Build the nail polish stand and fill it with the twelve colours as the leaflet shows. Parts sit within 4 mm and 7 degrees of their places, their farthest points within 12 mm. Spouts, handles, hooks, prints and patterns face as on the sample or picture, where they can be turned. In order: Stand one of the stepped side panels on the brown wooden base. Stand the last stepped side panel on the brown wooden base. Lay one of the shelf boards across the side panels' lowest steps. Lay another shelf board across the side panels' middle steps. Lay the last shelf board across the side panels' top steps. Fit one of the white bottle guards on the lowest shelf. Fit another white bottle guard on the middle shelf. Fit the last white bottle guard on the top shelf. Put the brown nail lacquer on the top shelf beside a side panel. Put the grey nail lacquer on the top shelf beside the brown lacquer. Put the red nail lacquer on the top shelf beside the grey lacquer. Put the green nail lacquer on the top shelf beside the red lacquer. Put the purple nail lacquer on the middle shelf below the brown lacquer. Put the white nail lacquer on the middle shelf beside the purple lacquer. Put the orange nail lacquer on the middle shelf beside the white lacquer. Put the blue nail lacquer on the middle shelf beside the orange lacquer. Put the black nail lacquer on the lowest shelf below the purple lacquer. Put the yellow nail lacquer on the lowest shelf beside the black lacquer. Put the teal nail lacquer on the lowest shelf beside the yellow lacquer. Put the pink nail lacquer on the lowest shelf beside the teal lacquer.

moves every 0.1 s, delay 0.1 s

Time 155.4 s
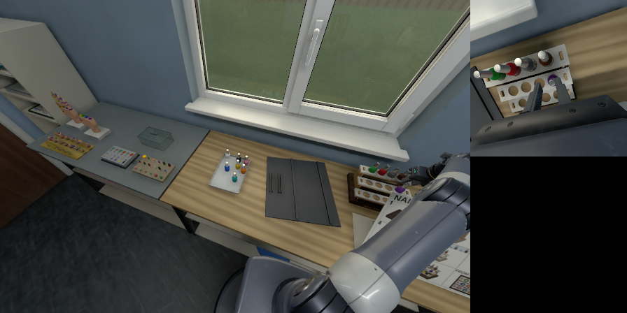C549 R692660357511594533594501466028e617583292

R450490519500497500500
R443497521500496500500
R442501520500496500500
R442504521500496501500
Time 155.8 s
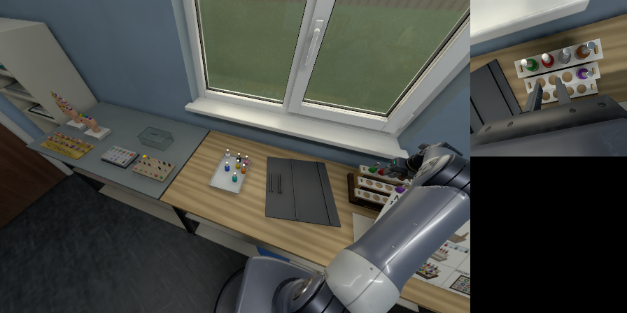C549 R669658366510594534596500471028e605567295

R443504521500497501500
R443505521500497500500
R443504521500496500500
R443504521500496500500
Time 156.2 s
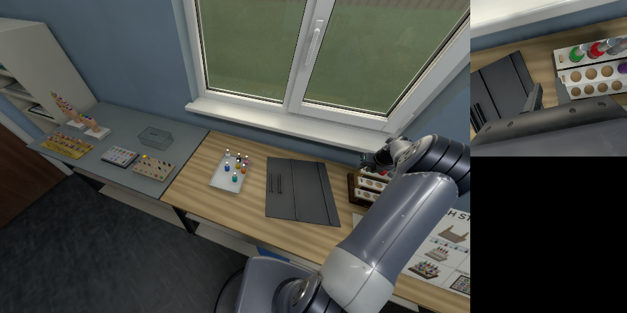C549 R644660375508594534597501476028e593560300

R442504522500496500500
R442505521500496501500
R443505520500496501500
R443504520501497500500
